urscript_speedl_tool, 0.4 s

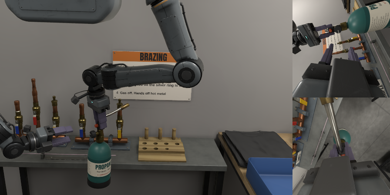R -173 472 1054, 9 99 8, 63 0 -78, 24. L -301 504 1014, 79 6 61, -29 91 29, 50. Base. Camera 1472, 1 32 95, 100 -3 0

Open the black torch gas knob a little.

speedl(in_tool([-0.072, -0.054, 0.002, 0.00, -0.02, 0.13]), a=5) # right
rq_move(254) # right
speedl(in_tool([0.038, -0.002, -0.014, 0.05, 0.07, 0.23]), a=5) # left
rq_move(119) # left
set_base([0.000, 0.000, 0.000])
